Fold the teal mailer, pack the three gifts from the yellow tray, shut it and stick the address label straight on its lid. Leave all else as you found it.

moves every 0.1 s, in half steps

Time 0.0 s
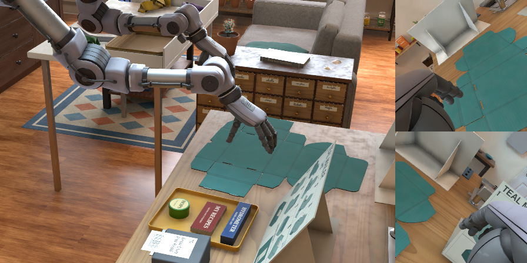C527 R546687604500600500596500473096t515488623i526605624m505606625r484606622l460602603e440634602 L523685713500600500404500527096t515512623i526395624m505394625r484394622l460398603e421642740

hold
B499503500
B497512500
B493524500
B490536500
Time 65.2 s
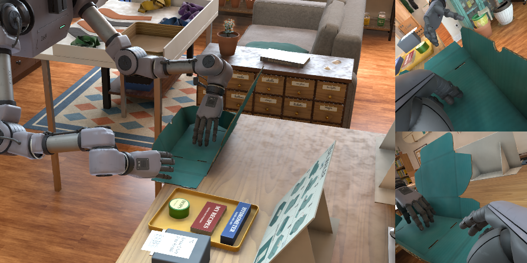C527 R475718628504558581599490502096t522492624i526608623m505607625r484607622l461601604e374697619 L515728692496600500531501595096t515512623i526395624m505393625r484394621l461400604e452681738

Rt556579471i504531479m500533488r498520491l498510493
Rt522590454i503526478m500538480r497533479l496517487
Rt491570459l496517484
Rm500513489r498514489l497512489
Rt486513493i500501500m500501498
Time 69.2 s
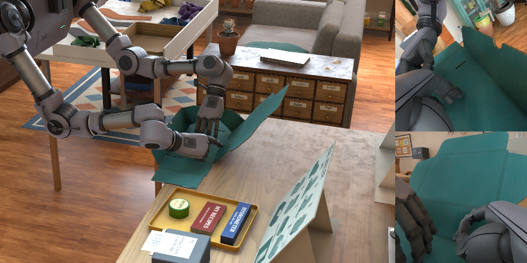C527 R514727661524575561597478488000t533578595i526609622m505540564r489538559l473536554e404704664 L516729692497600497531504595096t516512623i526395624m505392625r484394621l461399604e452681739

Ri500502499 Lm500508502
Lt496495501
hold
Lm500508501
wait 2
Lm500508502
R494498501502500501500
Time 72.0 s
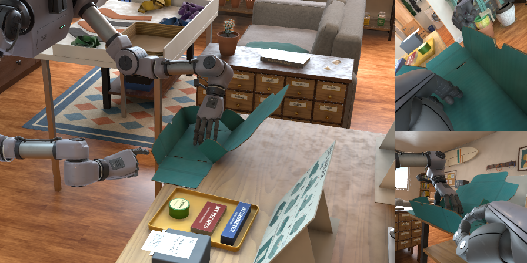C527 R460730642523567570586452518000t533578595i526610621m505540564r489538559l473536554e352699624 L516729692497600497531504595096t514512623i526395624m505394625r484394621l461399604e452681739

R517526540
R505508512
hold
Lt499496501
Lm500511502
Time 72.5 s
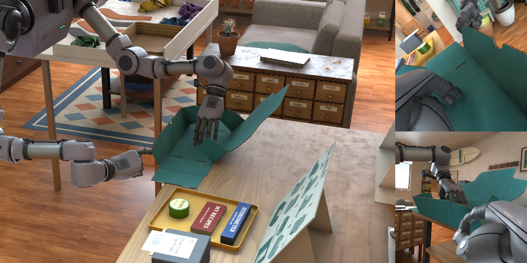C527 R462734647523567570585451519000t533578595i526610621m505540564r489538559l473536554e354703630 L516729692497600497531504595096t515512622i526395624m505393625r484394621l461399604e452681739

hold
R497502500
R497502500 Lt500496501
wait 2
R524488489493496499500
R551474479484490497500
R565468484479486494500
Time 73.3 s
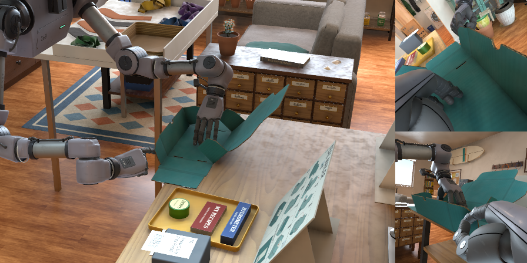C527 R468731644521571567584451525000t533578595i526609621m505540564r489538559l473536554e361704629 L516729692497600497531504595096t515512622i526395624m505394625r484394621l461399604e452681739

R559474497477486494500
R551476508474484494500i500501500
R544478516472482493500
R538484520472482490500i500503499 Lt500496501
R531488523472482490500i500504499
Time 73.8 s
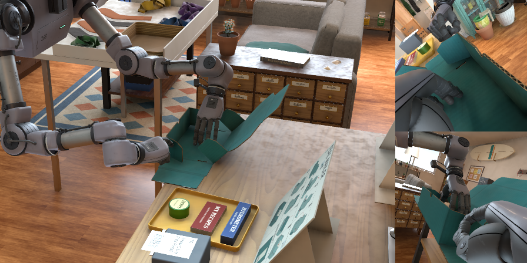C527 R481725645518584552574454549000t533578595i526607622m505540564r489538559l473536554e381705635 L516729691497600497531504595096t515512622i526395624m505394625r484394621l461399604e452681739

R524490525475480490500i501505498 Lm500510503
R518490525475478490500i501506498
R515492525476476488500
R512494526479474488500
R508496525480474489500 Lm500510502
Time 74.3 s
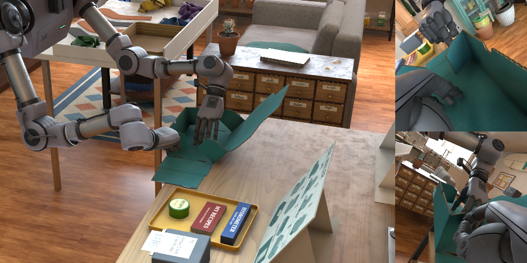C527 R487723651518592535556461573000t533578595i527612621m505540564r489538559l473536554e393704644 L516729692497600497531504595096t515512622i526395624m505394626r484394621l461399604e452681739

R505496525480476489500
R501498527480474489500
R497500532482472490500 Lt500496501
R488508534482474493500i500499500
R479512532484476494500
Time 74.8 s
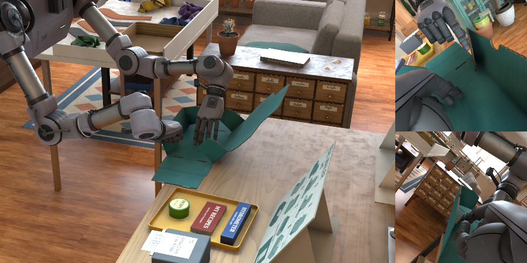C527 R487723658520595523533471590000t533578595i527612621m505540564r489538559l473536554e400704653 L516729692496600497531504595096t515512622i526395624m505394626r484394621l461399604e452681739

R482510522490484497500
Ri500499501
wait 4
Ri500501500
Lm500509501
Ri500501499
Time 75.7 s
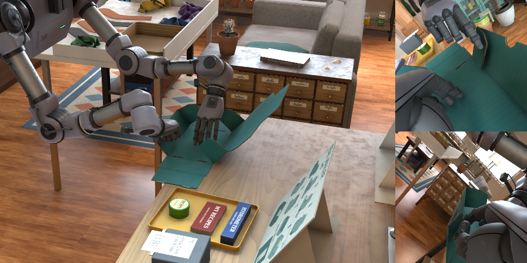C527 R485724661520596521526474593000t533578595i527611622m505540564r489538559l473536554e401704657 L516729692497600497531504595096t515512622i526395624m505394625r484394621l461399604e452681739

Ri500501499
Ri500501499
R500500500i500498500
R510494485503508503500
R521488468509514505500
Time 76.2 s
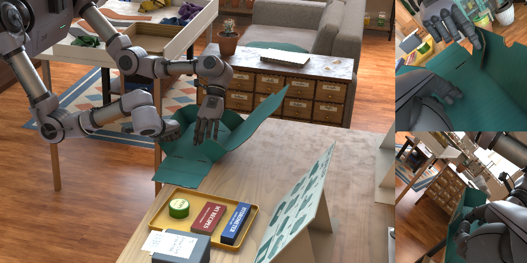C527 R486724660520596521528474592000t533578595i526610621m505540564r489538559l473536554e401704655 L516729692497600498531503595096t515511623i526395624m505393625r484394621l461399604e452681739

R517490457515520507500i500498501
R505496453516524508500i500499501 Lm500510503
R492504452520526511500i500500501
R484510456521524512500i500501500
R475514458522522511500
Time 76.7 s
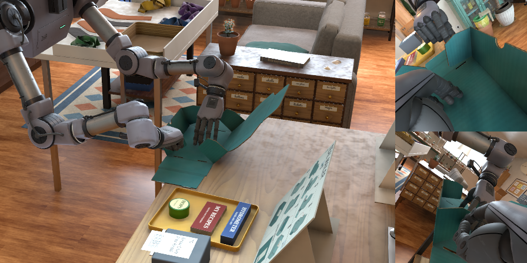C527 R488722648517593531548464580000t533578595i526610622m505540564r489538559l473536554e397702641 L516729692497600497531503595096t515511623i526395624m505393625r484394621l461399604e452681739

R472512462519518508500
R479508475512510505500
Lt501496501
hold
hold
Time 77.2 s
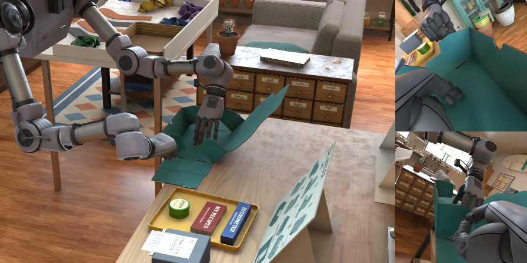C527 R484724642516590540558458570000t533578595i526610621m505540564r489538559l473536554e390702634 L516729692497600497531504595096t515511623i526395624m505394625r484394621l461399604e452681739

hold
hold
R497502503
hold
hold
R497502500 Lm500510502
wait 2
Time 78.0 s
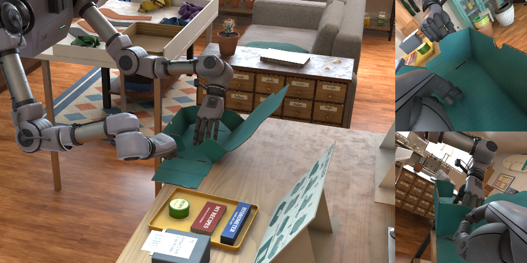C527 R484724642516590540558458570000t533578595i526610621m505540564r489538559l473536554e390702635 L516729692497600497531504595096t515511623i526395624m505394625r484394621l461399604e452681739

R486506499509510505500
R475512495518522510500
R468516495521526512500
R467514499522524511500
R460514508524524509500
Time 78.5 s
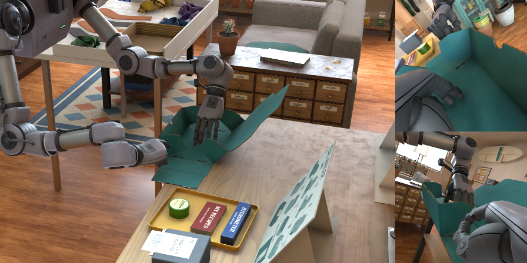C527 R477727642518584552574454550000t533578595i526610621m505540564r489538559l473536554e379703632 L516729692497600497531504595096t515511623i526395624m505394625r484394621l461399604e452681739

R450512516523524506500 Lt500497500
R439510533523520503500
R435506550522516502500
R456506560517512501500 Lt500496501
R478508565512508502500
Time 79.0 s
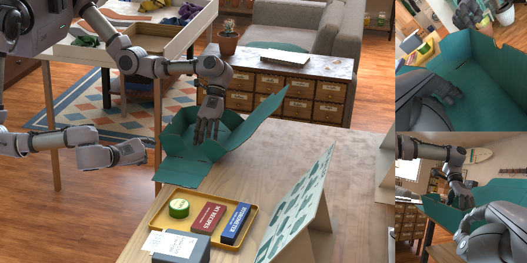C527 R464729654524574563582449528000t533578595i526610621m505540564r489538559l473536554e356706635 L516729692497600497531504595096t515512622i526395624m505394625r484394621l461399604e452681739

R503510562506502499500
R518508554
R529498531500500500500
R532488508
R536486494
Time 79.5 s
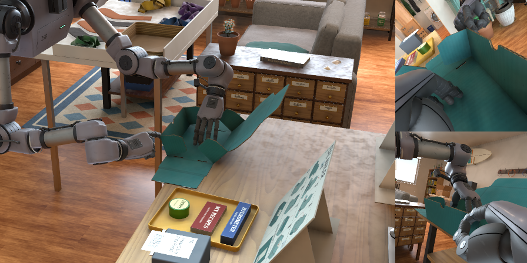C527 R471728663525573564582449527000t533578595i526610622m505540564r489538559l473536554e362711648 L516729692497600497531504595096t515512622i526395624m505394625r484394621l461399604e452681739

R534488489
R515496494
R493502502
R485504506
R483506504
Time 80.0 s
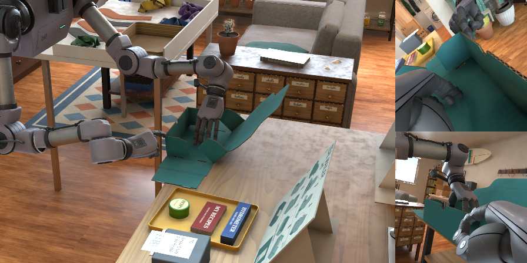C527 R473727663525573564582449527000t533578595i526610622m505540564r489538559l473536554e366711648 L516729692497600497531504595096t515512622i526395624m505394625r484394621l461399604e452681739

R483506504 Lm500509502
R482502503
R473488488499500502500
R464472471496498505500
R476460460493496505500 Lt500496501
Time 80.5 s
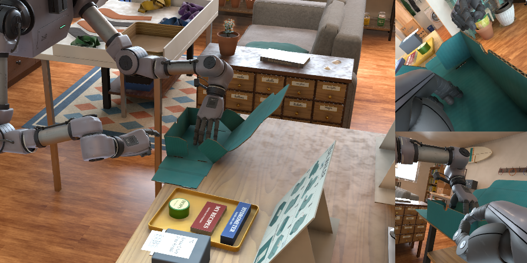C527 R467725660524574562582450528000t533578595i526610622m505540564r489538559l473536554e359709643 L516729692497600497531504595096t515511623i526395624m505393625r484394621l461399604e452681739

R496452458489494507500
R520446460486490507500
R539446462484488507500
R549444462482486509500
R545448467484486507500
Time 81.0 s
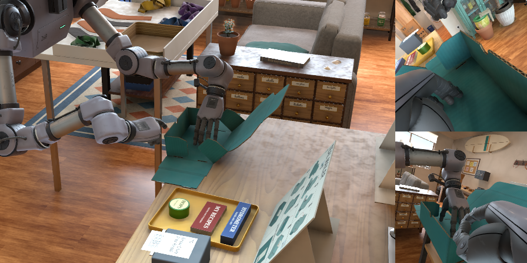C527 R475709647512584552581462543000t533578595i526610622m505540564r489538559l473536554e373704631 L516729692497600497531504595096t515511623i526395624m505394625r484394621l461399604e452681739

R526466480489492504500
R505490494
Lt500496501
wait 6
Lm500509501
hold
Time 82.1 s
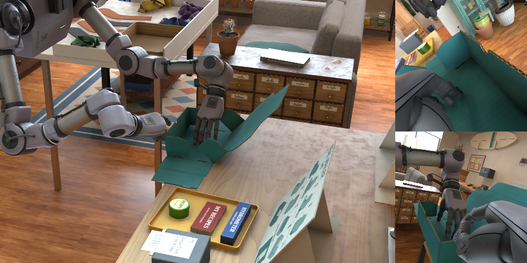C527 R477707645510586550581464546000t533578595i526610622m505540564r489538559l473536554e380702630 L516729692497600497531504595096t515511623i526395624m505394625r484394621l461399604e452681739

hold
hold
Lm500509502
Lt500497500
Lm500509503
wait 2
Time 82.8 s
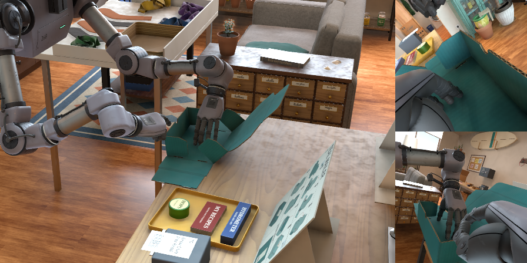C527 R477707646510586550581464546000t533578595i526610622m505540564r489538559l473536554e380702630 L516729692497600498531503595096t515511622i526395624m505393625r484394621l461399604e452681739

hold
hold
Lm500510502
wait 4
Rt500497503m500500501
Rt498481518i500499501m500497514r500497508l500499502
Rt491446531i500497502m500516546r501502535l501496517
Rt487421526i499495503m500544558r499530558l498512545
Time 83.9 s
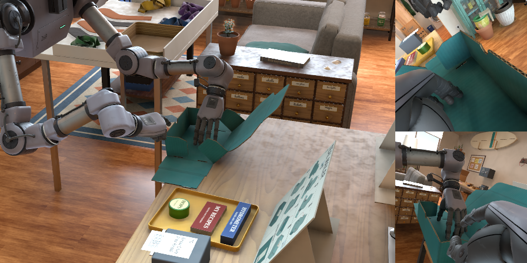C527 R477707645510586550581464546012t529548619i526609623m505542594r490534580l474532564e380702630 L516729692497600497531503595096t515511622i526395624m505393625r484394621l461399604e452681739

Rt486437514i500496502m500565545r495567553l491548551
Rt489456498m500553518r495566529l486569531
Rt494480495m500528502l489553507
Rt497489497m500511499r498516498
Rl498508496 Lm500510503
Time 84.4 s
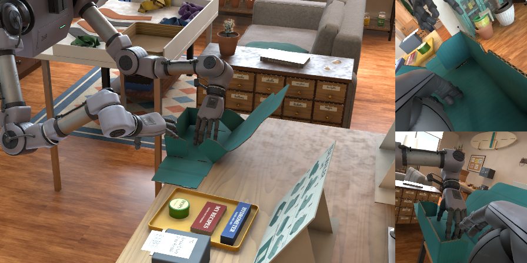C527 R477707645510586550581464546096t516488623i526605624m505605625r484605622l461598606e380702630 L516729692497600497531503595096t515511622i526395624m505393625r484394621l461399604e452681739

R515496504491492498500t499508501i499493501m500496500r500496500l502493503
R540486512475478493500t500513501i499490501m500490500r501491500l501493503
R560478518466468488500t500515501i499488501m500488500r501488500l501494503
R564476519462464487500t500512500i499489500m500489500r501489500l501496501 Lm500510502
R563474518459464487500t500511500i499489500m500490500r501489500l501495502
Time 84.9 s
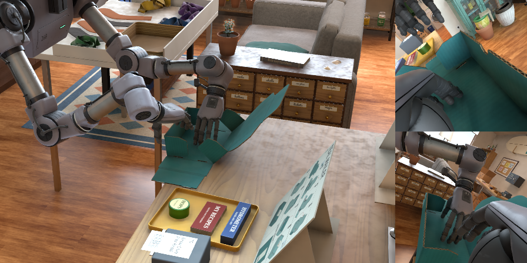C527 R490702648509596528563473573071t515505624i524590626m505592625r485592622l463591608e403699641 L516729692497600497531504595096t515511622i526395624m505393626r484394621l461399604e452681739

R560476518460464488500t500511500i499489500m500489500r501489500l502492501
R563480521460464488500t500511500i499489500m500489500r501489500l502490501
R565486522462464487500t500511500i499489500m500489500r501489500l502489500
R560500521466468488500t500510500i499489500m500489500r501489500l502490500
R549522517475480493500t500507500i500495500m500493500r500495500l502491500
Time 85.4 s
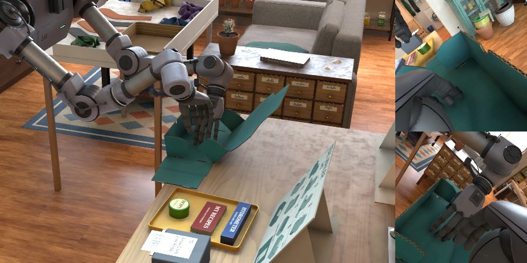C527 R508700652516599499534496594038t515521624i523573626m505575625r487575622l466575610e427685657 L516729692497600497531504595096t515511622i526395624m505394626r484394621l461399604e452681739

R534540512485488496500t500502500i500495500m500495500r500495500l501496500 Lm500510501
R522548508t500498500i500499500m500499500r500496500l501497500
R514548501t500505499i500494499m500498499
R509544502t500501500i500499500m500498500r500499500
R504542501t500503500i500498500m500499500r500499500 Lm500510502
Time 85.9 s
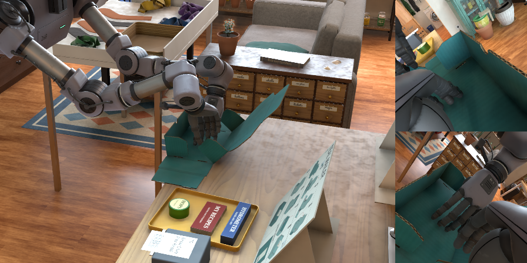C527 R514711653517598495530500595031t515524624i522569625m505571625r487571622l467571610e430682660 L516729692497600498531503595096t515511622i526395624m505394625r484394621l461399604e452681739

R504538498t500509498i500496499m500497499
R504536498t499500500i500501500m500499500
R504536498t500498500
R501528498
R500514500 Lm500510503
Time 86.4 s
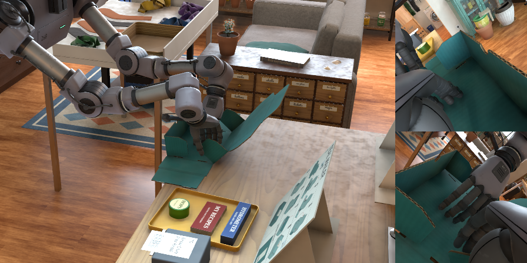C527 R515720653517598495530500595030t515525624i523570625m505570625r487570622l467571610e429683660 L516729692497600498531503595096t515511622i526395624m505394625r484394621l461399604e452681739

hold
hold
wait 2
Rt500501500i500499500m500498500r500498500l500498500
Rt500504500i500495500m500495500r500495500l501495500
Rr500495500
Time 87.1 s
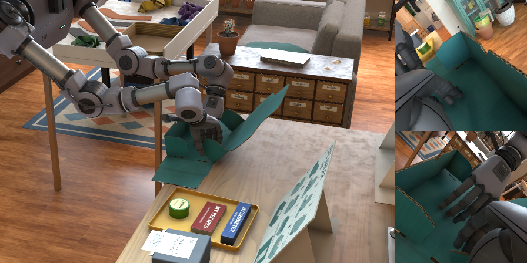C527 R515720653517598495530500595026t515526624i522567625m505567625r487567622l467568610e429683660 L516729692497600497531504595096t515511622i526395624m505394625r484394621l461399604e452681739

Rt500504500i500495500m500495500r500495500l501495500 Lm500510502
Rt500503500i500495500m500495500r500495500l501494500
Rt500503500i500495500m500495500r500495500l501494500
Rt500503500i500495500m500495500r500495500l501494500
Rt500503500i500495500m500495500r500494500l501494500
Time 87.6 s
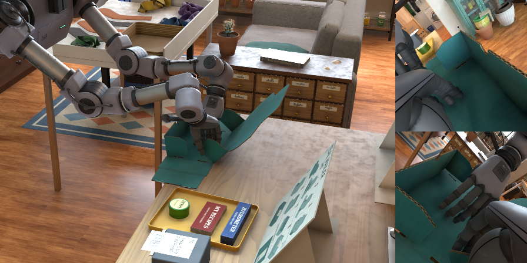C527 R515720653517598495530500595014t515530624i522560625m505560625r488559622l469560610e429683660 L516729692497600497531504595096t515511622i526395624m505394625r484394621l461399604e452681739

Rt500504500i500495500m500495500r500494500l501494500
Rt500504500i500495500m500495500r501494500l501494500
Rt500504500i499495500m500495500r501494500l501495500
Rt500504500i499495500m500495500
Rt500504500i500495500m500496500
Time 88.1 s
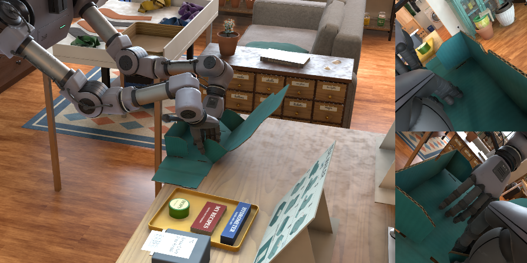C527 R515720653517598495530500595002t515535624i521553626m505552626r489552622l471552610e429683660 L516729692497600497531504595096t515511622i526395624m505394625r484394621l461399604e452681739

Rt500502500
Rt501510496i500494497m500498498r500497499l501497499
Rt502521491i499489494m500495496r500496498l501496500
R497502500498500499500t503530486i499485492m500493495r500494497
R490506502498500496500i499486493l500497499
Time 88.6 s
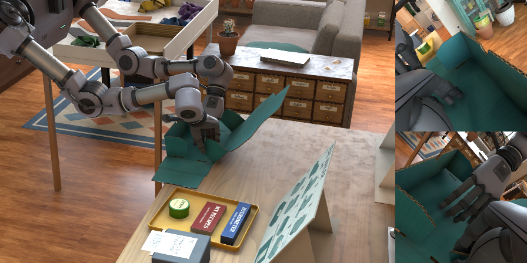C527 R515720653518598494530500595000t515538623i521550625m505551624r489551622l471550610e429683660 L516729692497600497531504595096t515511622i526395624m505394625r484394621l461399604e452681739

R485510503498502493500t504527487l500496498
R483512504498502493500m500493497 Lm500510501
R481514505498500493500r500495498l500497499
R481518505498500493500l500498499
R481520505499502494500 Lm500510502
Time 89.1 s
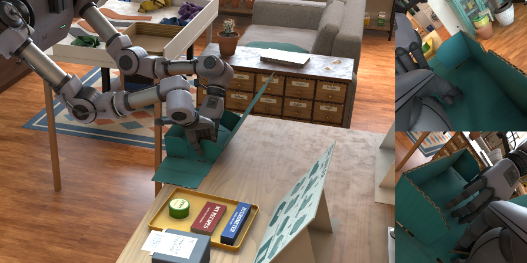C527 R513723654527596492530500595000t514538623i521551625m505551624r489550622l471550609e424689663 L516729692497600498531503595096t516511622i526395624m505394625r484394621l461399604e452681739

R482522503499502494500
R482524503498502496500
R483524502498502496500
R486524501498502496500t505527487l499498499
R489524501500502497500i499485493l499498500
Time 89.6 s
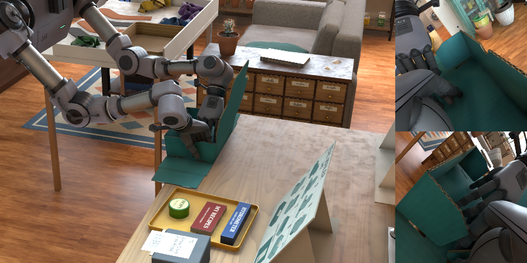C527 R511727655533594489530500595000t514538623i521551625m505551624r489550622l471550609e418694666 L516729692497600498531503595096t515511622i526395624m505393625r484394621l461399604e452681739

R492524501l499499500
R494522498t506527488l499499500 Lm500511503
R494520498l499497499
R494526498l499497499
R494530498t504527487r500496498l500499500 L493516505
